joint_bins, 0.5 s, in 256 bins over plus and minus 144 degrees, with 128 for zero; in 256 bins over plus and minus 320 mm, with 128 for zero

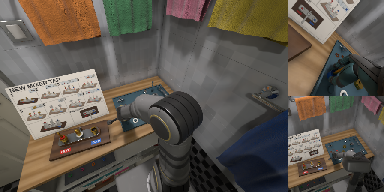R joints 16 5 29 135 -70 19 89, 442 46 28, 0 0 -100, 97 -25 0, 12, tips 12 26 104, 21 51 106, 6 51 105. Torso joints 468. Base. Camera 13 122 624, 65 -32 -69, -45 -90 0

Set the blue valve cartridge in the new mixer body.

130 123 129 127 149 126 103 2 128 129 128 128 128 128 128 128 128 128 128 128 128
